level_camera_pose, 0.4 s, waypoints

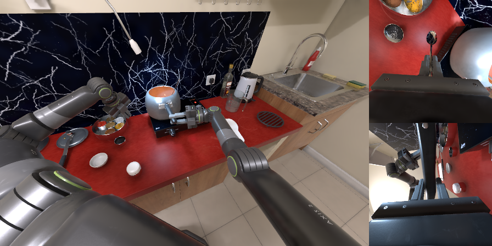R -61 409 465, -99 12 -4, 12 99 -3, 26. L -303 418 510, 8 93 37, 55 -35 76, 6. Camera 1417, 0 68 73, 100 0 0
R485602366401512496512599497026 L424605378508593537555465576006

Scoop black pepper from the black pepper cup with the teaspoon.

R485602366401512496512599497022 L414621364504600504554495584000
